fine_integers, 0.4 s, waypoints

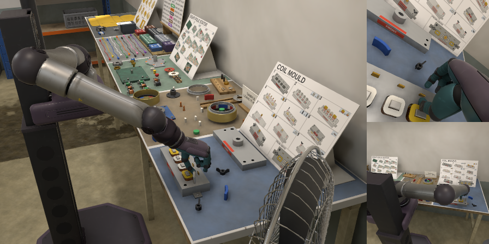R 366 -449 47, 9 -2 -100, 99 -14 9, 11, tips 16 29 122, 15 67 125, 7 43 71, -10 40 65, -22 40 58. Base. Camera 46 -1335 706, 26 85 -46, 95 -32 -4
36597,-44950,4731,23159,20150,832,1082,1555,2912,12230,1522,6663,12529,657,4325,7105,-987,4031,6513,-2178,3975,5817,0,0,0

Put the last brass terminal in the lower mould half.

36420,-44941,6486,23190,20165,800,2507,1449,1424,12529,1510,6658,12527,662,4310,7426,-987,4031,6613,-2156,3870,5955,-8,13,-2
